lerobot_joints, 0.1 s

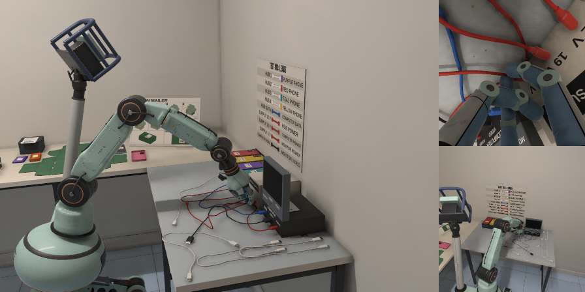R joints 15 20 90 18 35 -27, 609 -131 28, 42 1 -91, 91 1 42, 14, tips 0 28 100, 8 -4 144, -8 -4 144. Torso joints 74. Base. Camera 170 -1495 710, 22 93 -30, 97 -24 -2
{"j1.pos": 15.4, "j2.pos": 20.0, "j3.pos": 89.6, "j4.pos": 17.6, "j5.pos": 34.8, "j6.pos": -27.3, "grip.pos": 10, "thumb_x.pos": 0.0, "thumb_y.pos": 27.6, "thumb_z.pos": 100.4, "index_x.pos": 7.9, "index_y.pos": -4.3, "index_z.pos": 143.8, "middle_x.pos": -7.7, "middle_y.pos": -3.9, "middle_z.pos": 143.6, "t1.pos": 73.7, "forward.pos": 0.0, "left.pos": 0.0, "turn_left.pos": 0.0}

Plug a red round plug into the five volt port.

{"j1.pos": 15.1, "j2.pos": 21.1, "j3.pos": 87.8, "j4.pos": 17.2, "j5.pos": 35.1, "j6.pos": -26.6, "grip.pos": 0, "thumb_x.pos": 0.0, "thumb_y.pos": 27.5, "thumb_z.pos": 100.4, "index_x.pos": 0.9, "index_y.pos": 5.7, "index_z.pos": 143.8, "middle_x.pos": -0.7, "middle_y.pos": 6.6, "middle_z.pos": 143.6, "t1.pos": 73.6, "forward.pos": 0.2, "left.pos": 0.0, "turn_left.pos": 0.0}
